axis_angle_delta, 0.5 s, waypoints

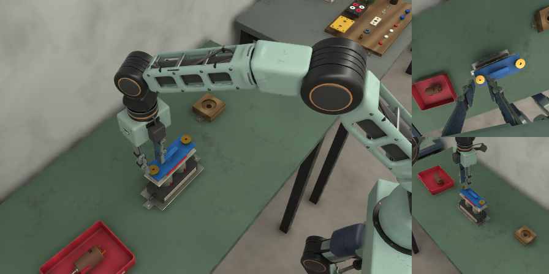R 626 34 1030, 0 0 -100, -48 -88 0, 32. Base. Camera 333 531 1841, 19 -59 -79, -95 -31 1

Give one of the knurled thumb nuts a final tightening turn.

position: 0.0 0.1 -2.3; rotation: -0.87 -0.37 -0.34 0.2
base: 0.0 0.0 0.0
